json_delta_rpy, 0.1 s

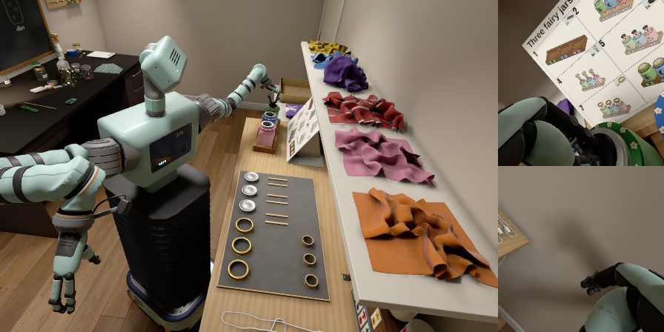R 358 -459 322, 0 0 -100, 50 -87 0, 81, tips 13 -10 103, 18 89 104, 3 90 105. L 33 821 167, 0 1 -100, -71 -71 0, 6, tips 12 -26 104, 20 -44 106, 5 -45 106. Base. Camera 759 -533 852, -42 67 -61, 81 58 7

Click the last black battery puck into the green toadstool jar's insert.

{"left": {"position": {"x": 0.2, "y": 0.2, "z": -5.8}, "grip": 0.00}}
